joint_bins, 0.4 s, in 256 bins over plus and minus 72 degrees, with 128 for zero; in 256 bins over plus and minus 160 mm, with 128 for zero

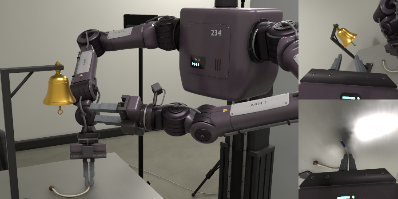R joints 76 61 -107 108 -44 -12 76, 446 -201 15, 19 27 -94, -81 59 0, 4. L joints 67 51 -100 117 22 -6 13, 516 -46 284, 56 -83 0, -52 -35 -78, 40. Torso joints 816. Base. Camera 1088 778 567, -66 -72 -24, -74 67 0

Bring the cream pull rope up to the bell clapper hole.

130 133 128 135 132 124 116 0 128 128 128 128 128 128 128 93 128 128 128 128
